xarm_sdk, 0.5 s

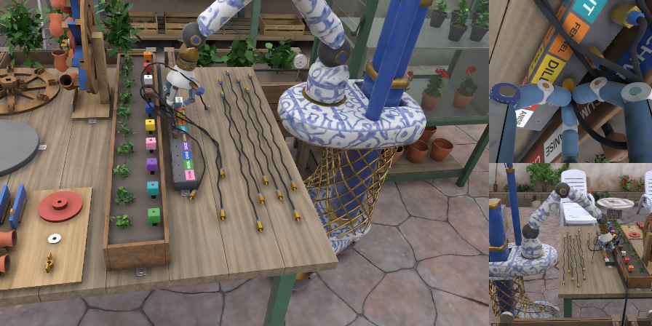R 599 41 60, 26 1 -97, 96 4 26, 5, tips 0 -8 130, 10 5 132, -10 5 131. Base. Camera 677 1229 805, -21 -75 -63, -97 20 9
arm.set_servo_cartesian([599.4, 41.0, 60.0, 164.9, 0.1, 92.3])
arm.set_gripper_position(29)
arm.move_thumb(0.0, -8.3, 130.1)
arm.move_index(10.3, 5.4, 131.9)
arm.move_middle(-10.1, 5.0, 131.5)
base.move(0.0, 0.0, 0.0)

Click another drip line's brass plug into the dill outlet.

arm.set_servo_cartesian([598.3, 40.4, 43.7, 165.3, 0.3, 92.3])
arm.set_gripper_position(119)
arm.move_thumb(0.0, 11.2, 112.3)
arm.move_index(-18.8, -10.9, 98.9)
arm.move_middle(18.9, -10.7, 99.3)
base.move(0.2, -0.1, 0.0)
